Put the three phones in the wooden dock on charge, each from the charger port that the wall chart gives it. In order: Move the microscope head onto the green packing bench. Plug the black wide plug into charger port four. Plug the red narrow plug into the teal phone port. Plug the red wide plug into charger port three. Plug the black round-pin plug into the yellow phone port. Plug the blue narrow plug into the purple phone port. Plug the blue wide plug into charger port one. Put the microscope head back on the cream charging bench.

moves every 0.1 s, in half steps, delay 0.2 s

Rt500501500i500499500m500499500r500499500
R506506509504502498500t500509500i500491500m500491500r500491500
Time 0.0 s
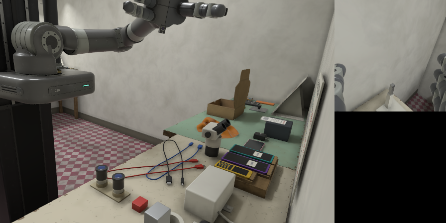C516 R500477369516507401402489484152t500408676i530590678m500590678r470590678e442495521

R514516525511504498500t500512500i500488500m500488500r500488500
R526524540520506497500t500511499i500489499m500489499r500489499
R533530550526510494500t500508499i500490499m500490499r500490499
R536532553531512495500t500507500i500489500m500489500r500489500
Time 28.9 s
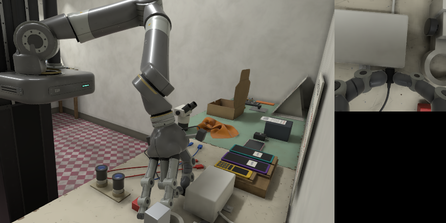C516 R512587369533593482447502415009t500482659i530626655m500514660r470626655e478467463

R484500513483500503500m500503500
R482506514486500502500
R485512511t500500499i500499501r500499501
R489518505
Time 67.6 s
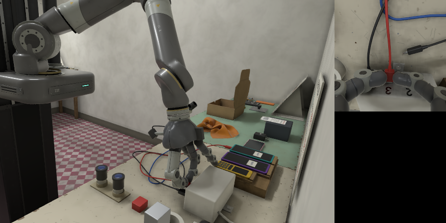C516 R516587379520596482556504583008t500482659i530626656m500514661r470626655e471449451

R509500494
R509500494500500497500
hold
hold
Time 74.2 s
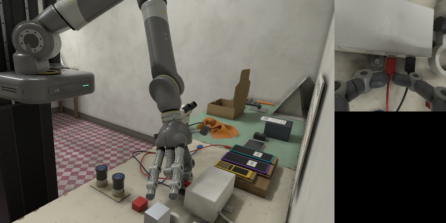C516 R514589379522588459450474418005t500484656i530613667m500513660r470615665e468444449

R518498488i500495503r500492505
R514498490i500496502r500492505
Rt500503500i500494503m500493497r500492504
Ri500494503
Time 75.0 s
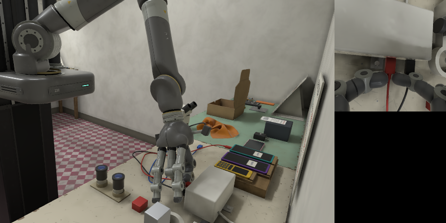C516 R514589379522588459449474418005t500484656i530600674m500513660r470598675e468444449

R505498496t500495501i500517490m500504499r500517490
R502498497t500492502m500508500r500522486
R501496498t500492502i500516489m500509501r500519487
R498480499500502500500t500493502i500513490m500508501r500514490
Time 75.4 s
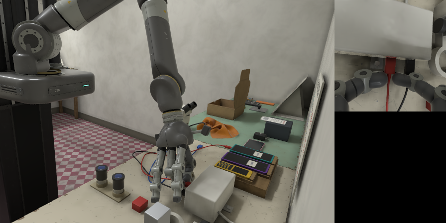C516 R515589379522588459449474418009t500482657i530608670m500514659r470606670e468444448

R497462500502506501500t500497500i500510491m500507501r500509493
R498448506506516502500m500502500
R501442513512526501500m500499500e479494564
R500454527514532500500e483504569
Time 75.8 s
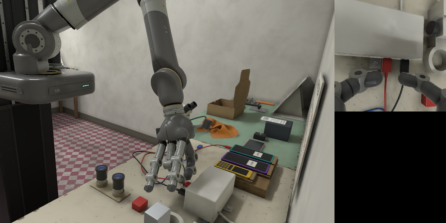C516 R514583379520589459446475420025t500476658i530622659m500524660r470624657e466442451

R499470539513534499500e488510562
R498484545512534501500
R495498548513532499500i500500501
R496512547514532498500
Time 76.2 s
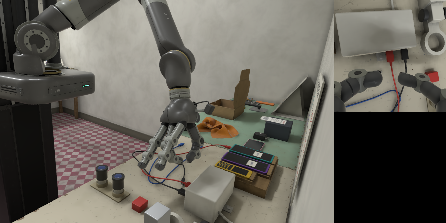C516 R514574385512593464428484433023t500475658i530624657m500522660r470625657e462441464

R498524540514532498500i500500501
R503538524511528498500
R504548505508522499500
R503542495i500501499
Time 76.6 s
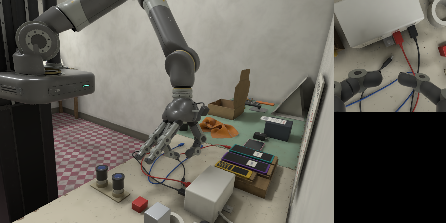C516 R514578395506596471413491452023t500475658i530625657m500522660r470625657e462444471

R503530492501502498500
R502516497501500498500
hold
hold
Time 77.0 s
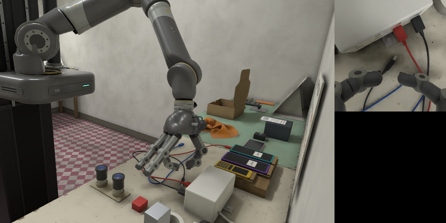C516 R514586395504596473409493458023t500475658i530623658m500522660r470625657e467450468

hold
R500512497
R502526494500502500500
R503532492
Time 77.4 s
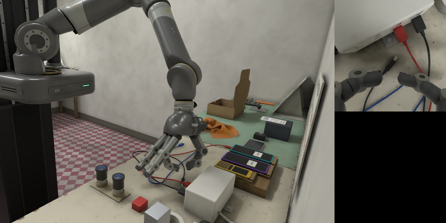C516 R514587395505596474409493458023t500475658i530623658m500522660r470625657e468450468

R501532491500502500500
R500526493
R502516497
R501508498
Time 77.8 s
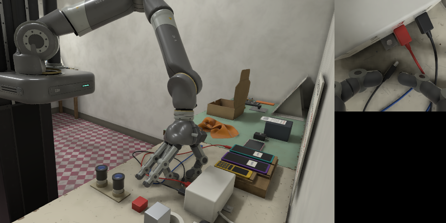C516 R515594393504596474409493460023t500475658i530623658m500522660r470625657e471454466

hold
Rt500500501
hold
Rt500503501m500496500
Rt500504501m500495500
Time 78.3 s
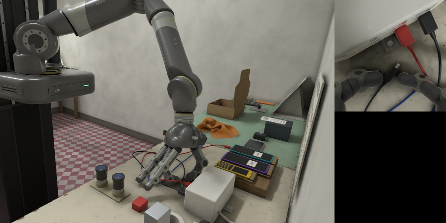C516 R515595393505596474409493460023t500476657i530623658m500522660r470625657e472456465

Rt500504500m500495500
R498502499t500504500m500495500
Rt500503500m500495500
Rt500503500m500495500
Rt500503500m500495500
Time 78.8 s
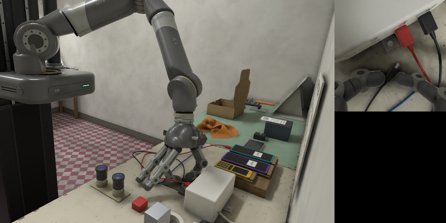C516 R515595392505596474409493460014t500480657i530623658m500517660r470625657e472456464

Rt500501499i500501499m500495497r500499501
Rt500507495i500498502m500487491r500496504
Rt500512492i500494505m500479485r500492507
Rt500513492i500491507m500480487r500491507
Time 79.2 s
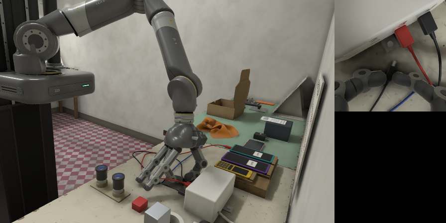C516 R515595392505596474409493460008t500482658i530623659m500513660r470625657e472456464

Rt500515492i500491507m500479488r500492507
Rt500512494i500493505m500484492r500492506
Ri500497502r500492506
Rt500514492m500481488r500492506
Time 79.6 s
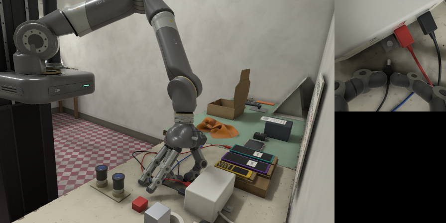C516 R515595392504596474409493460003t500483657i530612668m500510658r470617663e472456465

Rt500515491i500501499m500479487r500492506
hold
Rt500517490m500477486
hold
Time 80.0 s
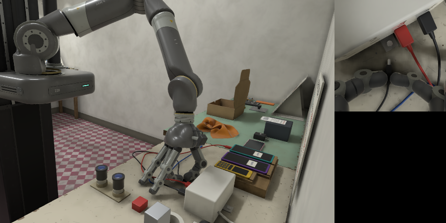C516 R515595392504596474409492460003t500483657i530605672m500510659r470615665e472456465

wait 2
Ri500506496r500511491
Rr500512490
Rr500512489
Ri500506496
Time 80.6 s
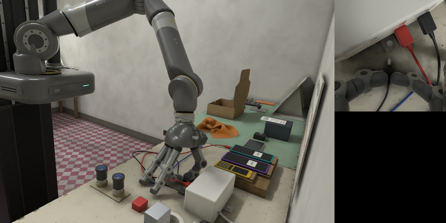C516 R515595393503596474409492459003t500484658i530604673m500510659r470617664e472456465

Ri500506496r500501499
Ri500506496r500501499
Ri500506496
hold
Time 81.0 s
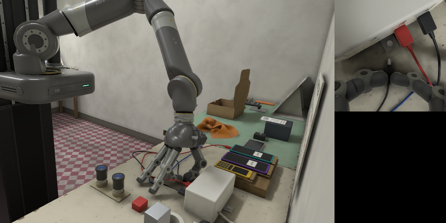C516 R515595392504596474409493460003t500484658i530607671m500510659r470621660e472456465

hold
R501486498
R502466501500498500500
R504446508498488503500
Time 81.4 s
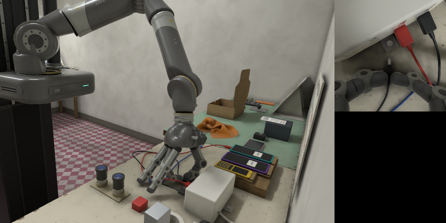C516 R515595393504596474409493460003t500484658i530612667m500510659r470620661e472456465

R506440519497476505500
R514454532495472507500
R519470543495470507500
R521486549495468507500
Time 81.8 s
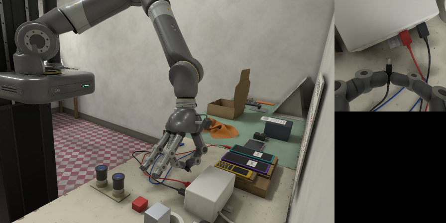C516 R516583395506596473415491449003t500484658i530612667m500510660r470620661e467449468

R522496552495466507500
R522500552494466505500
R525502555494470505500
R526512553495474504500
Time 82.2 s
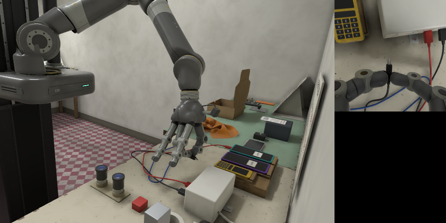C516 R521580406508595471431484429003t500484658i530612667m500510660r470620661e463447475

R526522543496480502500
R523530516497490500500
R522530496
R519522487
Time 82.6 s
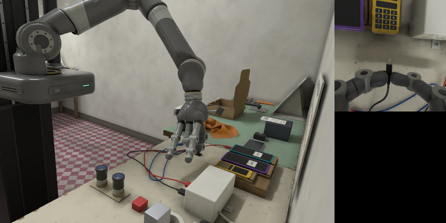C516 R527584416511594469445479419003t500484658i530612667m500510660r470620661e462451481

R519506487
R510500493
hold
hold
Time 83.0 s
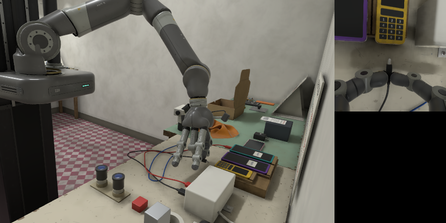C516 R532587414511594469445479419003t500484658i530612667m500510660r470620661e466455480

hold
R507500497500498500500
R513500492
R515500489
R514500490501500498500
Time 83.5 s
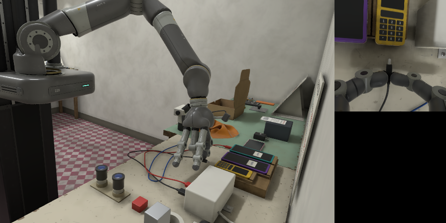C516 R532587414511594469446479419003t500484658i530612667m500510660r470620661e466456479

R512500494
R512500494i500505496
R511500491i500505496
R510500493i500505495
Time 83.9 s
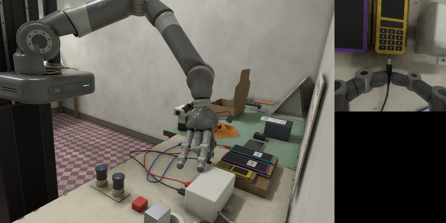C516 R535587412511594469445480419003t500484658i530613667m500510660r470620661e468457477

R507500493i500506495
R506500495
hold
R504500498i500505495
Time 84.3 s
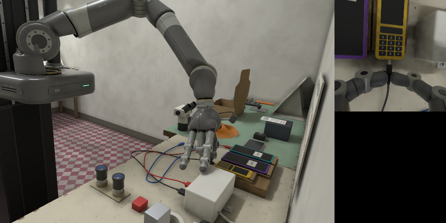C516 R537587410511594469446480419003t500484658i530617664m500510660r470620661e469458477

hold
hold
R507500497
R509500494
